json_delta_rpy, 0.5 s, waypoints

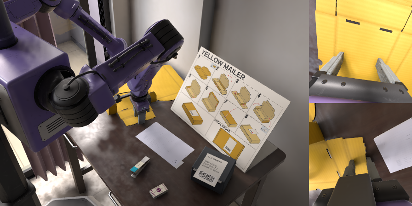R 436 -97 14, 4 8 -100, -42 -90 -9, 34. L 536 116 15, 0 0 -100, 92 -40 0, 90. Base. Camera -249 -766 957, 56 48 -67, 65 -76 0

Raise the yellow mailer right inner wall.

{"right": {"position": {"x": 6.3, "y": 8.0, "z": 12.0}, "rotation": {"roll": 0.2, "pitch": 0.0, "yaw": -0.1}, "grip": 0.36}, "left": {"position": {"x": -1.3, "y": 1.1, "z": -13.8}, "rotation": {"roll": 0.0, "pitch": 0.2, "yaw": -0.5}}}
